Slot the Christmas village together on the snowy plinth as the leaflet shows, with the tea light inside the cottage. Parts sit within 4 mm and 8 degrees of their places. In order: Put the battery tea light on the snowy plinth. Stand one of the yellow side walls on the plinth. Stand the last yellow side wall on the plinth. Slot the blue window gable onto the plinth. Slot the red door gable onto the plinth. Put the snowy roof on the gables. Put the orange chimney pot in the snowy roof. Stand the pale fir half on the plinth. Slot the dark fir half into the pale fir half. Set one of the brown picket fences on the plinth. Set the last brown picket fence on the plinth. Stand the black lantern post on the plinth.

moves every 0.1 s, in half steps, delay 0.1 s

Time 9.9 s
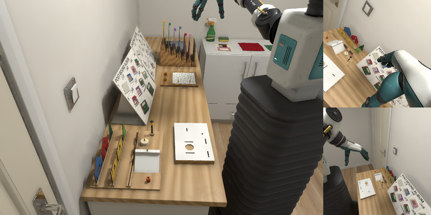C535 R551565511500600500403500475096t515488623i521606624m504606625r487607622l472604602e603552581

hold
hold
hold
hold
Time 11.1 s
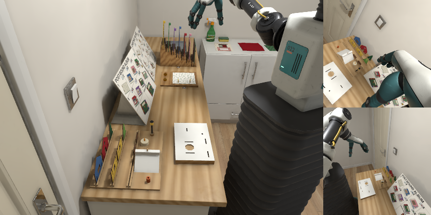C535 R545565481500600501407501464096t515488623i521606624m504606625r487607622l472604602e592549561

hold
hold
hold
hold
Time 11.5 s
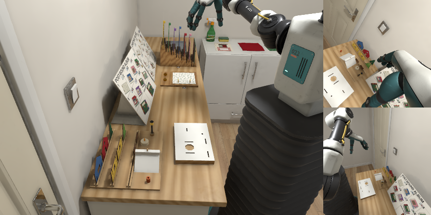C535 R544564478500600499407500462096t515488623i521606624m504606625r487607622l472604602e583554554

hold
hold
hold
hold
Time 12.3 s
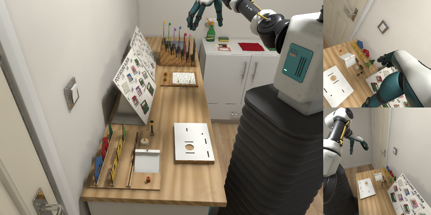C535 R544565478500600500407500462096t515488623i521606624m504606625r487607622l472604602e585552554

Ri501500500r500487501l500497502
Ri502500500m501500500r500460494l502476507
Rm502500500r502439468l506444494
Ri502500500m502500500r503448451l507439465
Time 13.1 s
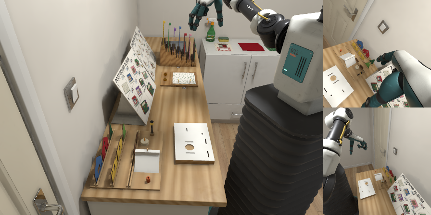C535 R544565478500600500407500462096t515488623i524605624m506606625r490540567l478538563e586551554

Rl501500498
R498496490499500499500
R501498487496502496500
R502498483493502493500
R504500479490502490500l500501499
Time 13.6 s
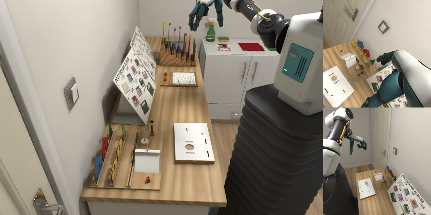C535 R544565477501600499407501463096t515488623i524605624m506606625r490540566l479538561e586551554

R502500474487504488500
R503500470484506485500
R505500469481506482500
R509500464478508479500
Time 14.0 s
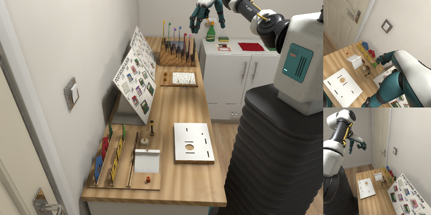C535 R545566474509599490407505465096t515488623i524605624m506606625r490540566l479539560e584552554

R509500462477508475500
R509498459475510471500
R510496457473512467500
R510494454471514464500
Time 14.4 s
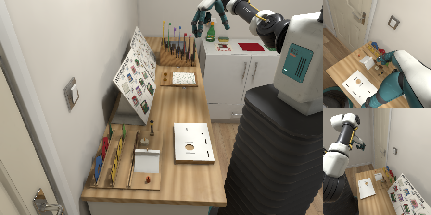C535 R548566467523594475406514468096t515488623i524605624m506606625r490540566l479539560e580555553

R511492453469518460500
R510490452469518454500
R508486453470520450500
R506482453469522446500
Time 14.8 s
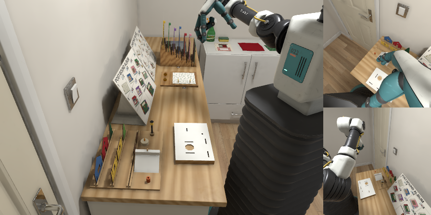C535 R551565459542578454409533474096t515488623i524605624m506606625r490540566l479539560e576558552

R504478455468524440500
R500476456468526435500
R494474459471528429500
R488474464472528424500
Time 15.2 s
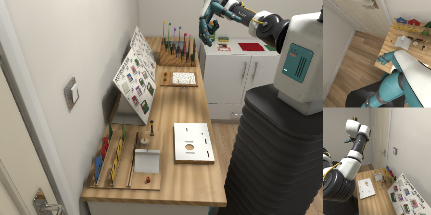C535 R553561450558546433424561477096t515488623i524605624m506606625r490540566l479539560e572562551

R479472467472528419500
R474472470473528415500
R464474474477530407500
R456478480480528402500
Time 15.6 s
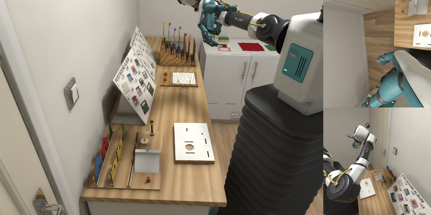C535 R550554444556501417461588474096t515488623i524605624m506606625r490540566l479539560e568572549

R446484485481526397500
R437490491482524393500
R429500497484524389500e500562486
R424510502485520384500e502574486
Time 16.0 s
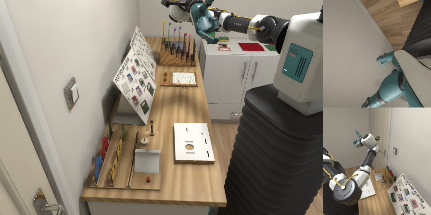C535 R539550442526461412519592465096t515488623i524605624m506606625r490540566l479539560e567580548

R417524507485518379500e508574486
R414536513486514377500e517558491
R413552517485512376500e521558492
R416568523482508373500e527560492
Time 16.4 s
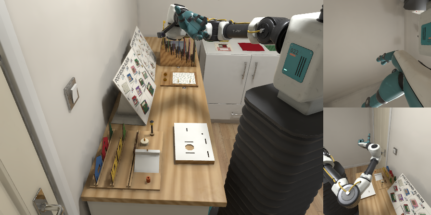C535 R522554444478451416573549452096t515488623i524605624m506606625r490540566l479539560e568592546

R417580527479506371500
R423594532476502368500
R430608536473500368500
R438620540469500369500
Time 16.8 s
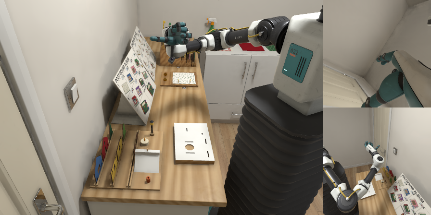C535 R504570450441477422580471448096t515488623i524605624m506606625r490540566l479539560e574603544

R448630544465498368500
R459638549460498370500
R472644550455500373500
R482652554451504371500
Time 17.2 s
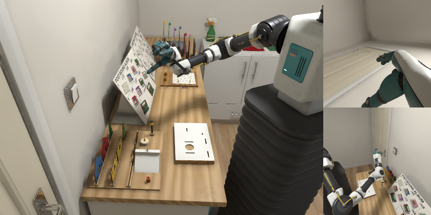C535 R494596459439515422525410464096t515488623i524605624m506606625r490540566l479539560e584613543

R486658556442508369500
R486658553439516369500
R480640533448522386500
R476606505470518415500
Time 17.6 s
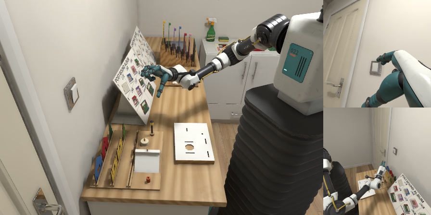C535 R491627470457530415444417499096t515488623i524605624m506606625r490540566l479539560e596620541

R471572481497512445500e498530473
R472550468520504467500e480518481
R476540464536496479500
R485534467545490487500
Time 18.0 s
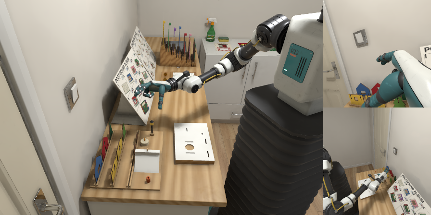C535 R487644469464540416414450513096t515488623i524605624m506606625r490540566l479539560e597626536

R493530469548484493500
R500528470548480496500
R508522471549474497500
R513518474547472497500
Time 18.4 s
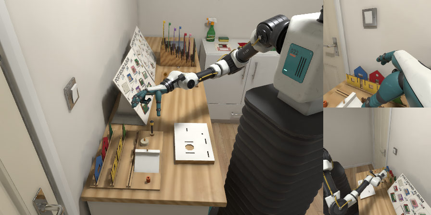C535 R485652464474565429411455490096t515488623i524605624m506606625r490540566l479539560e592628533

R518514478544468500500
R522512479541466500500
R525508482538462500500
R526504484535462500500
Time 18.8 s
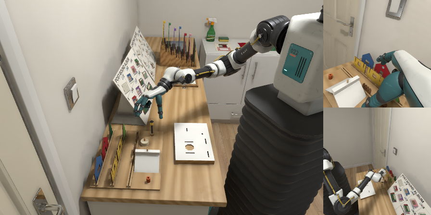C535 R489657460487584447416462460096t515488623i524605624m506606625r490540566l479539560e587629530

R529502486533460503500
R531500488530460503500
R531496491527460503500
R528492493524460503500
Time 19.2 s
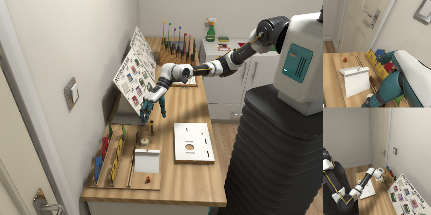C535 R494658459497594465431473433096t515488623i524605624m506606625r490540566l479539560e583630528

R528492496523462505500
R528492499521464504500
R525490499519464504500
R524488501517464502500
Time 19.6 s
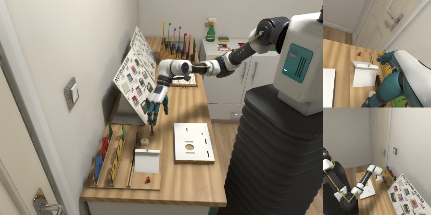C535 R500658459501598480451483414096t515488623i524605624m506606625r490540566l479539560e579629526

R523488502514466502500
R521490504513470504500
R519490504511472502500
R517490502510474504500
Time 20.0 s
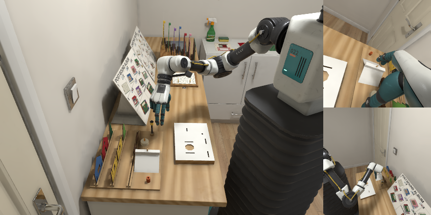C535 R504656460502600491472492404096t515488623i524605624m506606625r490540566l479539560e576629525

R514490502509478503500
R513490501507480501500
R510490501507484501500
R509492503504486501500
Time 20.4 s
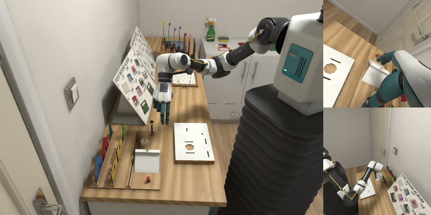C535 R507655461501600497488497401096t515488623i524605624m506606625r490540566l479539560e574629524

R507494501503490503500
R504496501501494501500
R504496498
hold
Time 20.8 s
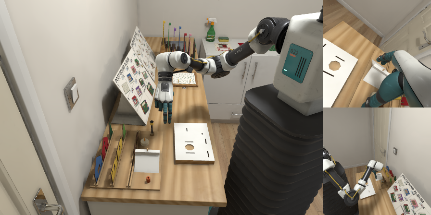C535 R508654462500600500495500400096t515488623i524605624m506606625r490540566l479539560e573629523

hold
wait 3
R501496496
hold
hold
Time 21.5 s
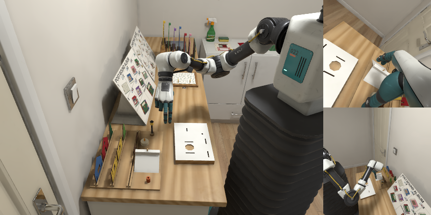C535 R508654462500600500495500400096t515488623i524605624m506606625r490540566l479539560e573628523

R501496496
hold
hold
R483512498t500509501i500488501m500491500
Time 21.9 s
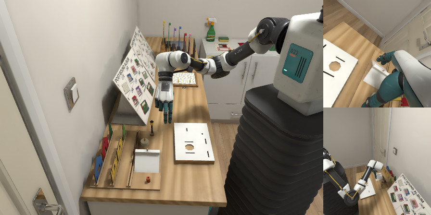C535 R508654461500600500495500400096t515488623i524605624m506606625r490540566l479539560e573629523

R460528496501498499500t500512501i500485501m500488500
R435548496t500513501i500487500m500488500
R421558494t500512500i500489500m500488500
R412564494501500501500t500513500i500488500m500488500
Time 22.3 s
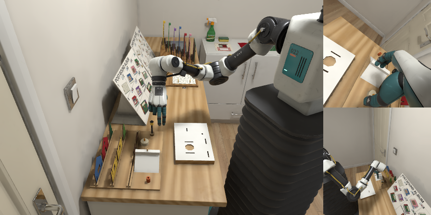C535 R500660461501600500496500400077t515501624i524590625m506594625r490540566l479539560e569633514

R413566493t500513500i500489500m500488500
R425568495t500505500i500495500m500490500
R442570498t500504500i500497500m500495500
R467564500t500503500m500497500
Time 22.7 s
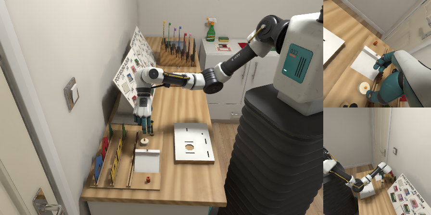C535 R484674460501600500496500400052t515513624i524579625m506580625r490540566l479539560e560634498

R489554500i500497500r500500499l500500499
R501532499t501512499i499493500m500494499r500500497l500500498
R503512500t500503500i500498500m500498500r500500499l500500499
R503498500501498501500t500499500i500502500m500501500r500500501l500500501
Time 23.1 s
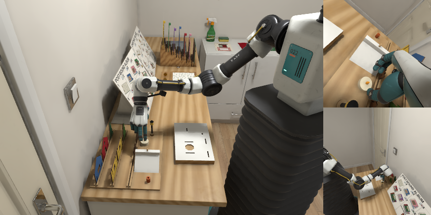C535 R481683460501600500496500400040t516520624i523574625m506576625r490540565l479539559e557634492

Rm500503500
R501496499
hold
R503502500
R503514500499502501500
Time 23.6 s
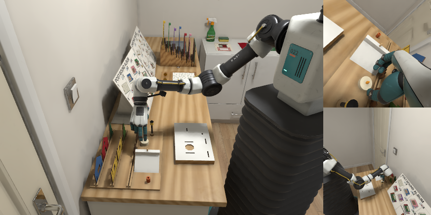C535 R481683460500600501497501400047t515516624i524578625m506578625r490540566l478539560e557634491

R504524501
R503526500
R501526499
R501528499
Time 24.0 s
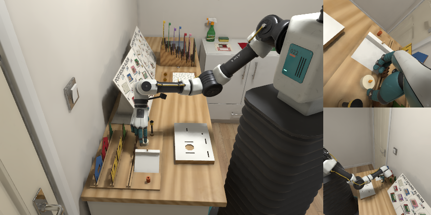C535 R481688461500600500496500400047t515516624i524578625m506578625r490540566l478539560e558634491

R501528499
R503524500
R503514500
R503506500
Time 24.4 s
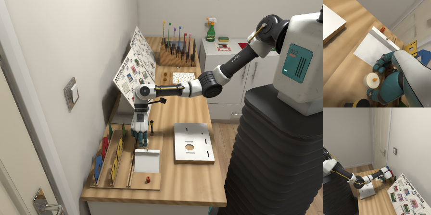C535 R481693460500600500496500400047t515516624i524578625m506578625r490540566l478539560e557634489

hold
hold
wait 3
R504494498
hold
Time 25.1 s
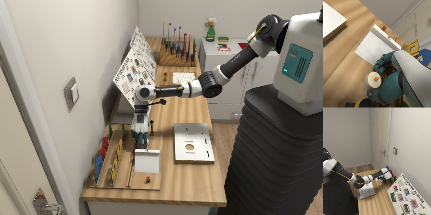C535 R481695461500600500496500400047t515516624i524578625m506578625r490540566l478539560e557634489

hold
hold
Rt500506500i500495500m500496500
hold
R503496500i500495500m500496500
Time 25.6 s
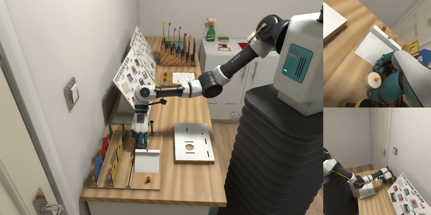C535 R481694461500600500496500400042t515519624i524575626m506576625r490540566l478539560e557634489

Rt500504500i500495500m500496500
Rt500504500i500495500m500496500
Ri500495500m500496500
Rt500499500i500500499m500496501
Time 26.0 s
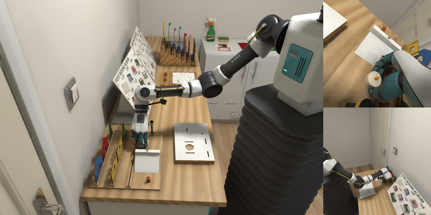C535 R481694461500600500496500400033t515523625i524571626m506571625r490540566l478539560e557634489

Rm500496501
Rt500503500i500497500m501500500
Rt501510499i499494500m500499499r500500498l501500498
R504494498t501511498m500499498r500500497l501500497
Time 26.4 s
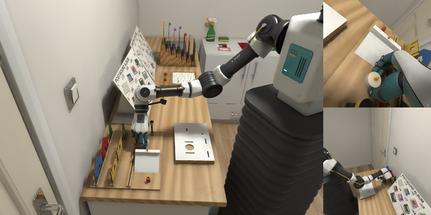C535 R481694461500600500496500400033t515522625i524570625m506570626r490540566l478539560e557634489

R514474497m500497499
R530454495t501510498i499494499m500496499r500500497l501500497
R563450488i499493498m500496499r500500497
R598462483l501500498
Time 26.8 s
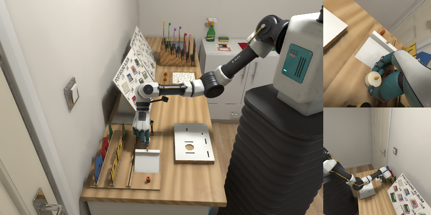C535 R484689460499600500496500400031t515524624i524570626m506570625r490540563l479539556e560636491

R621478476499498499500t501512497i499492498m500495498r500500497l500500498
R625486478t501513497l500500498
R624494476r500501497l500500498
R624498476i499492498r500501497l500501498
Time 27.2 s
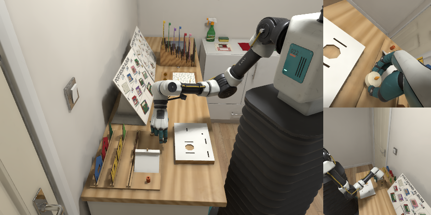C535 R506685456499600500497500400031t515524624i524569626m506569625r490540559l479539554e577643501

R619502475
R614504478500498500500
R589510482r499501499l500501499
R560514488
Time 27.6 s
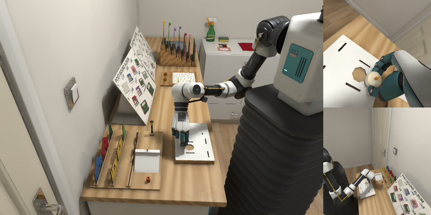C535 R529686452499600500497500400031t515524624i524569625m506569625r490541557l479540552e597647506

R529512492
Rr500502499l500501499
hold
hold
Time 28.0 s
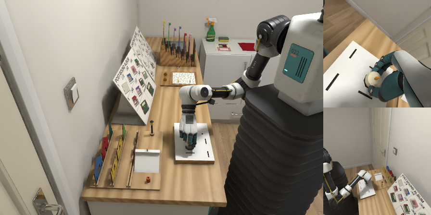C535 R534688451499600500498500400031t515524624i524569625m506569625r490542556l478542551e605648504

hold
hold
R497500497
hold
hold
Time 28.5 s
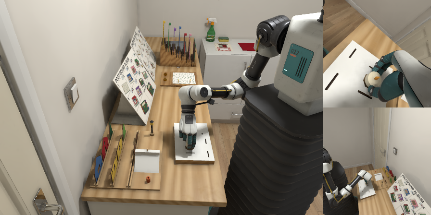C535 R534688451499600500498500400031t515524624i524569625m506569625r490543556l478542551e605648504

R500498497
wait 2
R500500497500500497500
R500504497498500493500
R499508499498500493500
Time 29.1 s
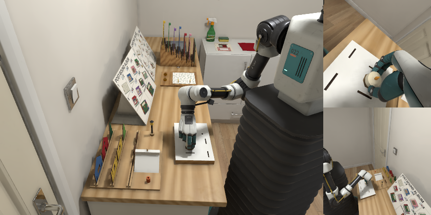C535 R534689451500600500498500400031t515524624i524569625m506569625r490543556l478542551e604648504

R500510500498500496500
R501510499
R501510499
R500508497
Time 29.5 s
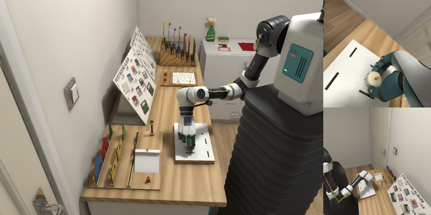C535 R534691451503600499498499400031t515524624i524569625m506569625r490543556l478542551e603648504

R500504497
hold
hold
hold
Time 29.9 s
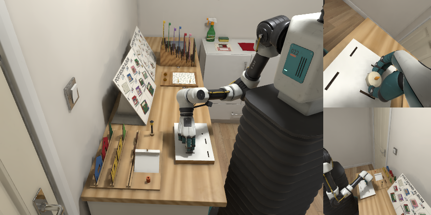C535 R534692451503600499498499400031t515524624i524569625m506569625r490543556l478542551e604648503

Rt501507499i500496499m500498499
Rt499500500i500499500m500499500
Rt500498500i500502500m500502500
Rt500496500i500504500m500504500
Rt500494500i500507500m500507500r500499502l500499501
Rt501495500m500505500r500496504l501497503
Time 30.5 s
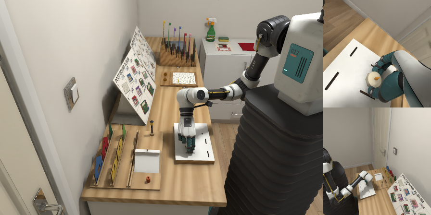C535 R534692451503600499498499400035t514521625i524571626m506572625r490543556l478542551e604648503

Rt501497500i500503500r500499505l500499504
Rt501500500r500499503l501499503
R501484499r500501505l501499506
R501458499
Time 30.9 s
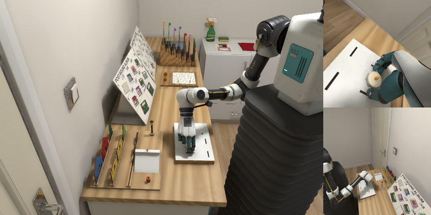C535 R534692451503600499498499400045t515517625i524577626m506576625r490541560l478540554e604648503

R489436498500506500500
R472428495500516500500r500500502
R452440493500526500500
R437458491500536500500r500499501
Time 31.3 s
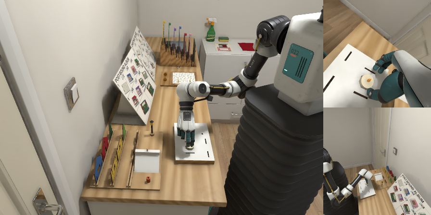C535 R532682451503600499493499400044t515517625i524577626m506576625r490541565l479539559e600646507

R429476491500540500500r500499501
R429484491501542501500
R429488491501542501500
R430488489501542501500
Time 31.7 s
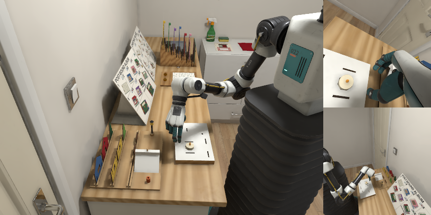C535 R519677450502600498469499405044t515517625i524577626m506576625r490540566l479539559e594647503

R430490489501540501500
R430492489501540501500
R430494492501540501500
R430494492501542501500
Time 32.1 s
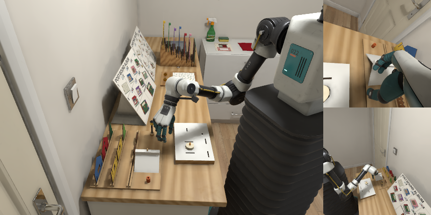C535 R505675448502600498444499417044t515517625i524577626m506576625r490540566l479539559e588648494

R430492492501542501500
R432494491501542501500
R432494491503540503500
R432494491503540503500
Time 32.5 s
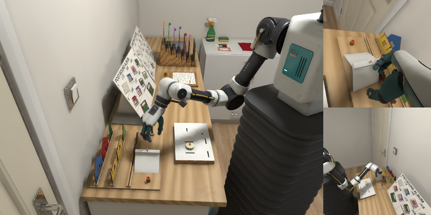C535 R491674447501600498424500436044t515517625i524577626m506576625r490540566l479539559e582648484

R432494491501540501500
R432496491501542501500
R432496491501542501500
R430496489501542501500
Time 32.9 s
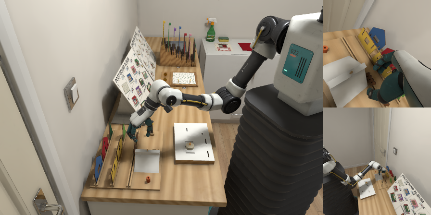C535 R478674446501600498409500458044t515517625i524577626m506576625r490540566l479539559e574645474

R430496492503540503500
R432496491503540503500
R433496492503540500500
R439496492503538500500
